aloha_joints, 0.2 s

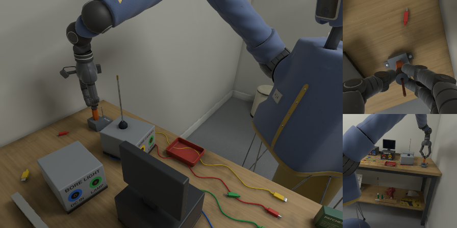R joints 134 3 -147 77 -51 51 -134, 917 -85 124, 2 -6 -100, 39 -92 7, 10, tips 0 -17 176, 15 13 177, -15 19 178. Torso joints 467. Base. Camera 715 666 552, -13 -83 -55, -99 13 3
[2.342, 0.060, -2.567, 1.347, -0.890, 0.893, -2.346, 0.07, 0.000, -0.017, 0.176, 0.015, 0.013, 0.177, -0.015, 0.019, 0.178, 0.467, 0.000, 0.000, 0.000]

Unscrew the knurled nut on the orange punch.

[2.342, 0.062, -2.566, 1.347, -0.890, 0.894, -2.344, 0.06, 0.000, -0.018, 0.176, 0.015, 0.014, 0.177, -0.015, 0.020, 0.178, 0.467, 0.000, 0.000, 0.000]
